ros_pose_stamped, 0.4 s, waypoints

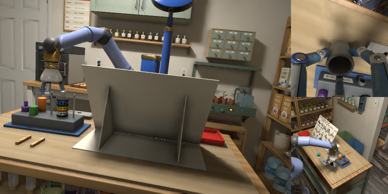R 523 -153 75, 0 0 -100, -13 99 0, 47, tips 0 -30 146, 27 16 146, -29 17 146. Base. Camera 1144 658 313, -87 -45 -18, -47 88 11
pose: {position: {x: 0.5230, y: -0.1530, z: 0.0750}, orientation: {x: 0.067, y: -0.998, z: 0.001, w: 0.001}}
gripper: {position: 0.0474}
thumb: {thumb_x: 0.0000, thumb_y: -0.0301, thumb_z: 0.1461}
index: {index_x: 0.0272, index_y: 0.0162, index_z: 0.1464}
middle: {middle_x: -0.0289, middle_y: 0.0165, middle_z: 0.1462}
base: {forward: 0.0000, left: 0.0000, turn_left: 0.000}

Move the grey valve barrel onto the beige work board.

pose: {position: {x: 0.5233, y: -0.1530, z: 0.0643}, orientation: {x: 0.067, y: -0.998, z: 0.001, w: 0.001}}
gripper: {position: 0.0294}
thumb: {thumb_x: 0.0000, thumb_y: -0.0261, thumb_z: 0.1451}
index: {index_x: 0.0213, index_y: 0.0132, index_z: 0.1450}
middle: {middle_x: -0.0228, middle_y: 0.0140, middle_z: 0.1447}
